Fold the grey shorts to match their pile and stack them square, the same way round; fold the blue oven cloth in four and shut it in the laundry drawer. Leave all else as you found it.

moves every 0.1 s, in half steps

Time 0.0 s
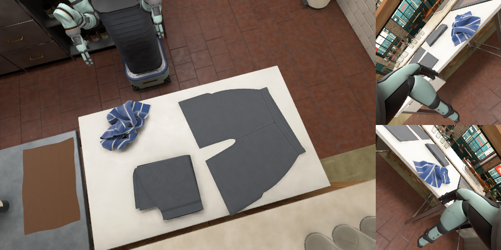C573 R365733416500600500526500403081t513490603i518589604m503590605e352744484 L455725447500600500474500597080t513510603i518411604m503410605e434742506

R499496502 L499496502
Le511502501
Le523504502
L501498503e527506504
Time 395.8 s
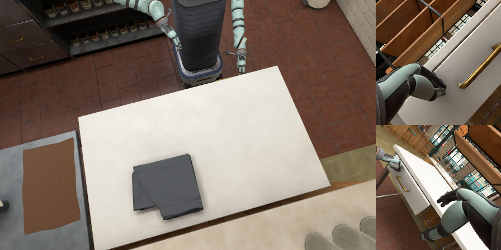C573 R475747439517596476555470422069t513498604i518580605m503580605e388680480 L570791414505570429496572570000t513464604i518457605m503461604e566750529

L505496491
L505498491
L505498491
L504496493
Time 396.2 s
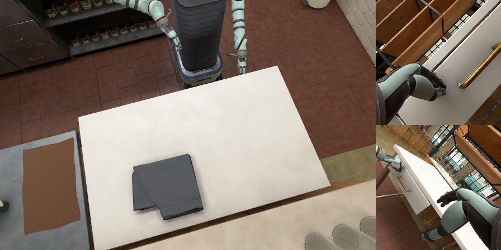C573 R475747439517596476555470422069t513498604i518580605m503580605e388680480 L570791412505570429496572570000t513464604i518457605m503461604e566750527

L504498493
L504498493e512494487
L505496491e514494487
L505498491
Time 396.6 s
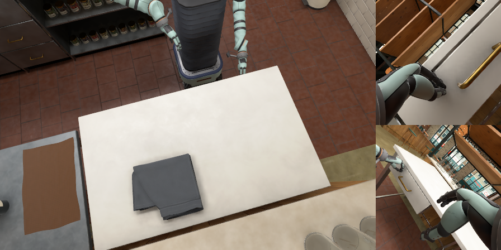C573 R475747439517596476555470422069t513498604i518580605m503580605e388680480 L571791410505570429496572570000t513464604i518457605m504461604e568749525

L503498495
L501498502t500497499
hold
hold
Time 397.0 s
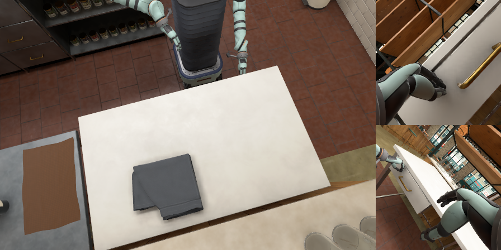C573 R475747439517596476555471422069t513498604i518580605m503580605e388680480 L571791410505570429496572570000t513465604i518457605m504461604e568749525

hold
hold
hold
L500496515500502500500
L499496529500504500500
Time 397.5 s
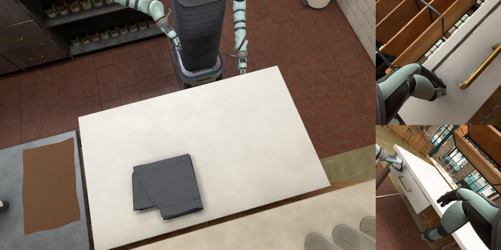C573 R475747439517596476555470422069t513498604i518580605m503580605e388680480 L571790410505570429496572570000t513465604i518457605m503461604e568749526

L496494536500504500500t500499500i499500500m500497501
L497492541502504501500t500502500i500498500m500495500
L499490543502506501500t500507501i500494501m500491501
L501488544501508502500t500504500i500497500m500495500
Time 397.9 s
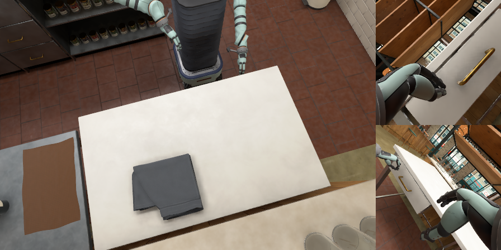C573 R475747439517596476555470422069t513498604i518580605m503580605e388680480 L570789418503571429498571571000t512465604i518455605m503456605e570752536

L505486545504508501500t500508500i499493500m500492500
L508482546506508500500t500503500i499498500m500498500
L512476549508510502500t500507500i500493500m500493500
L515472552510512501500t500503500i500497500m500497500
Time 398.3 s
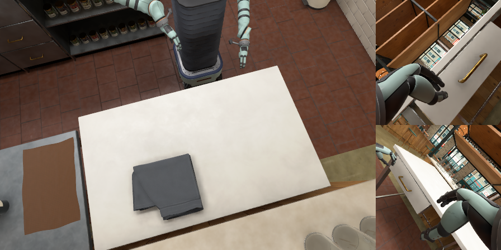C573 R475747439517596476555471422069t513498604i518580605m503580605e388680480 L571786428498574432502568574010t512472604i517450605m503449605e578753547

L518468550511512499500t500508500i500492500m500492500
L520466549511510499500t500503500i500497500m500498500e551488543
L522464549512508501500t500507500i500493500m500494500e547486542
L522462549513508499500t500503500i500498500m500498500e552482539
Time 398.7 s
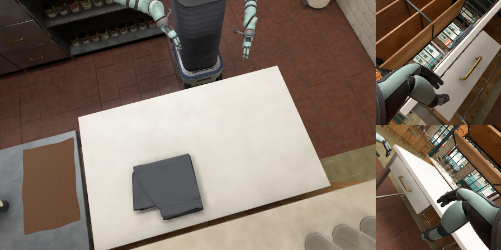C573 R475747439517596476555470422069t513498604i518580605m503580605e388680480 L575779441493580441509560580023t512478604i518443605m503443605e589751557

L521462547513508499500t500507500i500493500m500493500e548482536
L519462544511506499500t500502500i500498500m500498500e541480532
L520462543511504499500t501507500i500493500m500493500
L520462541511504499500t501502500i500498500m500498500
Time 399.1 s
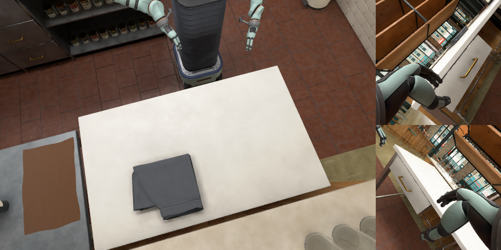C573 R475747439517596476555470422069t513498604i518580605m503580605e388680480 L579771451492585448513552584034t512484604i518437605m503437605e599746565

L519462538511504499500t500507500i500493500m500493500
L517462536509502498500t500502500i500498500m500498500
L516464533509502498500t500507500i500493500m500493500
L516464531509502498500t500502500i500498500m500498500
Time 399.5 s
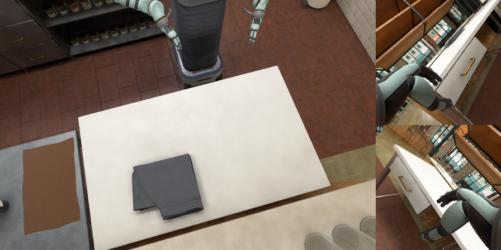C573 R475747439517596476555471422069t513498604i518580605m503580605e388680480 L583764459492589455516546588044t513489604i518432605m503432605e606742570

L515466529508502500500t500507500i500493500m500494500
L514470526506502500500t500502500i500499500m500499500
L513472522507502498500t500507500i500494500m500494500
L511474520506500500500t500509500i500492500m500492500
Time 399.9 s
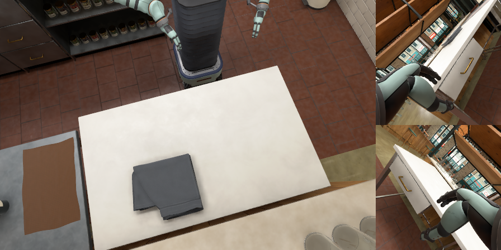C573 R475747439517596476555471422069t513498604i518580605m503580605e388680480 L586758464492591460517541590053t512493604i518427606m503428605e612736573

L507482512
L501492504500500500500
hold
hold
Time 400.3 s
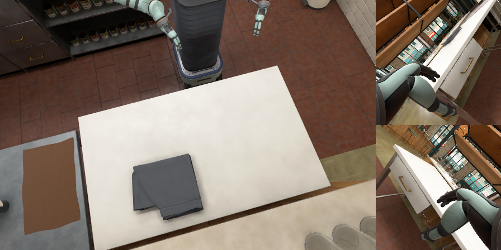C573 R475747439517596476555471422069t513498604i518580605m503580605e388680480 L587755466493592462517539590069t512502604i518420606m503420605e614735573

hold
hold
hold
hold
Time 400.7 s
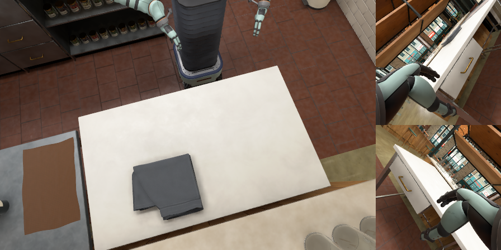C573 R475747439517596476555471422069t513498604i518580605m503580605e388680480 L587756466492592462517539590070t512502604i518420606m503420605e614735573

hold
hold
hold
hold
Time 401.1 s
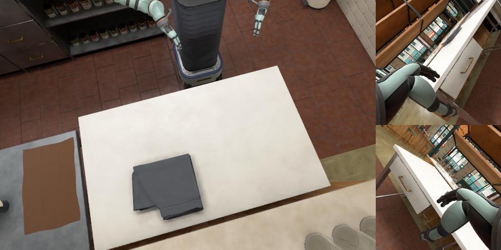C573 R475747439517596476555471422069t513498604i518580605m503580605e388680480 L587756466492592462517539590070t512502604i518420606m503420605e614735573

done
